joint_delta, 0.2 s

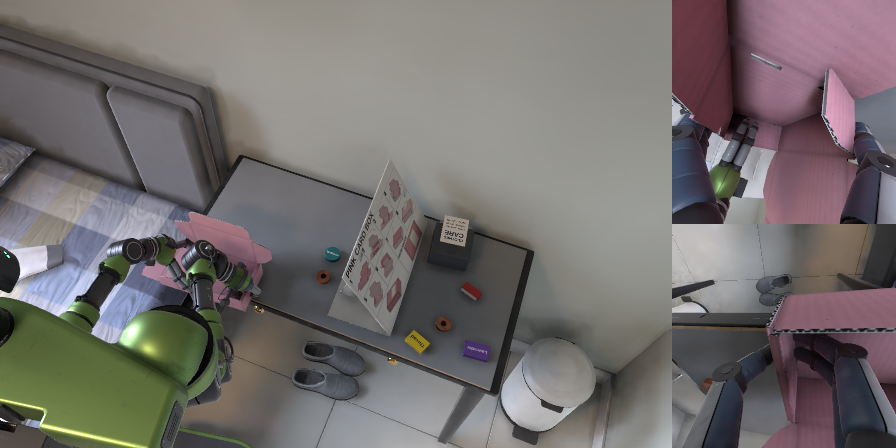R joints -24 17 65 -46 -103 -56, 536 -136 39, 13 -19 -97, 15 97 -17, 5, tips 0 -6 144, 12 17 146, -12 17 146. L joints -5 8 73 34 -38 -163, 583 43 54, 6 -70 -71, 97 20 -12, 126, tips 0 82 141, 12 -77 143, -12 -83 141. Torso joints 686. Base. Camera -199 -528 1633, 54 10 -84, 20 -98 1

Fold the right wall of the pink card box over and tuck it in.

R499503488501505504495t500511495i500495499m500498500 L497502496501503499500t500475509i500519507m500521508 B500500500
